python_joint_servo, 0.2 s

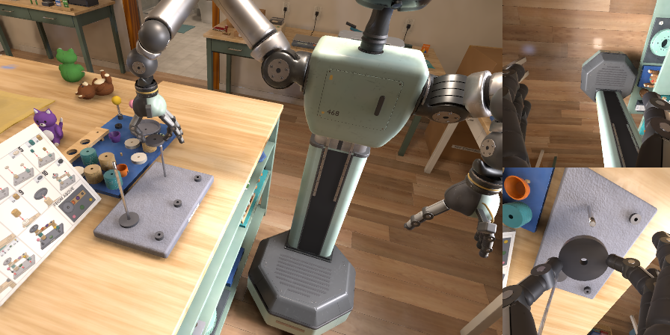R joints 14 135 -35 119 -54 31 -12, 307 -559 1063, 0 1 -100, -53 85 1, 49, tips 0 -37 144, 23 78 145, 0 30 146, -23 78 145. L joints 143 48 -127 128 -74 29 -107, 415 250 1089, 0 0 -100, 0 -100 0, 126, tips 0 76 145, 23 -74 147, 0 -74 147, -23 -74 147. Torso joints 742. Base. Camera 987 -58 1611, -75 -21 -63, -31 95 7
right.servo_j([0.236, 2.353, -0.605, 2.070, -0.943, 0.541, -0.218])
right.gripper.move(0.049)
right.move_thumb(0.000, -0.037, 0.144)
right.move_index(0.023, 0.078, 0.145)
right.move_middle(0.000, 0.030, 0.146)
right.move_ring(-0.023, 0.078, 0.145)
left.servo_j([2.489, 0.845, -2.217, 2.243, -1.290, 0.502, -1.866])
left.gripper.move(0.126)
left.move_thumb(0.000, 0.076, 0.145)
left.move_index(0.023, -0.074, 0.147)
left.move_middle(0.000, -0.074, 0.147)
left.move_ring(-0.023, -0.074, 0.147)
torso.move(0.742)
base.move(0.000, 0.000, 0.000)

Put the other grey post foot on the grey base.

right.servo_j([0.350, 2.340, -0.689, 2.115, -0.977, 0.490, -0.255])
right.gripper.move(0.034)
right.move_thumb(0.000, -0.028, 0.143)
right.move_middle(0.000, 0.017, 0.143)
left.servo_j([2.488, 0.846, -2.217, 2.246, -1.289, 0.499, -1.864])
torso.move(0.743)
base.move(0.000, 0.000, 0.001)
